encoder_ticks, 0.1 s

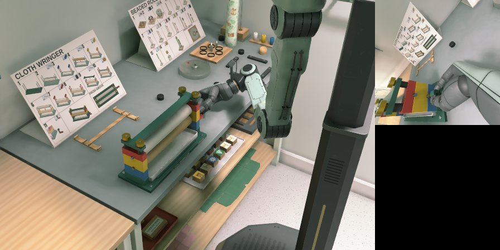R joints 59 1 92 67 -108 14, 420 -126 74, 10 99 -14, 87 -16 -46, 5, tips 20 39 149, 21 72 150, 8 54 76, -13 51 67. Torso joints 657. Base. Camera -128 1196 1119, 32 -72 -62, -91 -41 0
2721,2063,3091,2810,823,2203,5,20,39,149,21,72,150,8,54,76,-13,51,67,657,0,0,2048

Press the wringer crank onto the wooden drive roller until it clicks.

2716,2057,3098,2811,828,2206,0,22,56,144,24,55,144,8,53,76,-13,50,68,657,0,0,2048
